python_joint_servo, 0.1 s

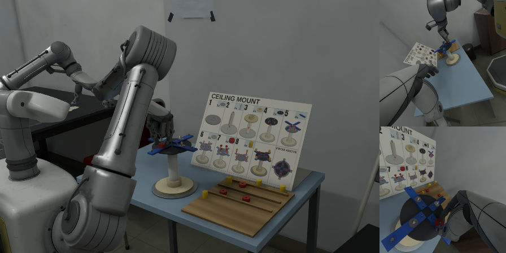R joints 145 27 -105 102 127 -94 151, 508 34 189, 0 1 -100, 37 -93 -1, 8, tips 16 34 134, 17 67 135, 7 48 68, -11 46 60. L joints 81 99 -47 95 136 -91 -39, 509 449 235, 0 0 -100, -36 93 0, 104, tips 6 35 118, 25 -136 118, 7 -137 118, -12 -138 114. Torso joints 474. Base. Camera -252 -830 611, 68 66 -31, 68 -73 -5
right.servo_j([2.530, 0.470, -1.830, 1.782, 2.221, -1.639, 2.633])
right.gripper.move(0.008)
right.move_thumb(0.016, 0.034, 0.134)
right.move_index(0.017, 0.067, 0.135)
right.move_middle(0.007, 0.048, 0.068)
right.move_ring(-0.011, 0.046, 0.060)
left.servo_j([1.412, 1.722, -0.822, 1.655, 2.378, -1.581, -0.681])
left.gripper.move(0.104)
left.move_thumb(0.006, 0.035, 0.118)
left.move_index(0.025, -0.136, 0.118)
left.move_middle(0.007, -0.137, 0.118)
left.move_ring(-0.012, -0.138, 0.114)
torso.move(0.474)
base.move(0.000, 0.000, 0.000)

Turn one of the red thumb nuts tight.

right.servo_j([2.558, 0.345, -1.950, 1.554, 2.494, -1.752, 2.843])
right.gripper.move(0.000)
right.move_thumb(0.016, 0.047, 0.130)
right.move_index(0.019, 0.053, 0.131)
left.servo_j([1.412, 1.723, -0.822, 1.656, 2.379, -1.580, -0.681])
left.move_thumb(0.006, 0.035, 0.117)
